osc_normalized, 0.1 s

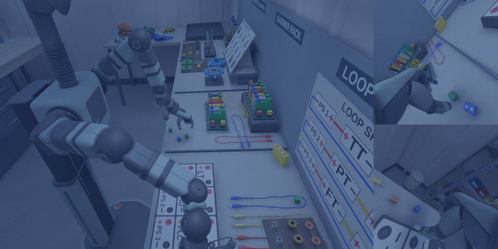R 502 -570 120, 0 0 -100, -30 -96 0, 33, tips 12 8 104, 13 71 106, 5 37 62, -8 34 55. L 461 189 76, 0 0 -100, -99 -13 0, 33, tips 13 -8 105, 12 -70 106, 5 -37 62, -8 -34 56. Base. Camera 538 -763 796, -6 80 -59, 100 3 -7

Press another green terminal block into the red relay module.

[-0.002, -0.093, -0.064, 0.000, 0.000, 0.000, 0.16, 0.000, 0.000, 0.000, 0.000, 0.000, 0.000, 0.000, 0.000, 0.000, 0.000, 0.000, 0.000, 0.000, 0.000, 0.000, 0.000, 0.000, 0.000, 0.18, 0.000, 0.000, 0.000, 0.000, 0.000, 0.000, 0.000, 0.000, 0.000, 0.000, 0.000, 0.000, 0.000, 0.000, 0.000]
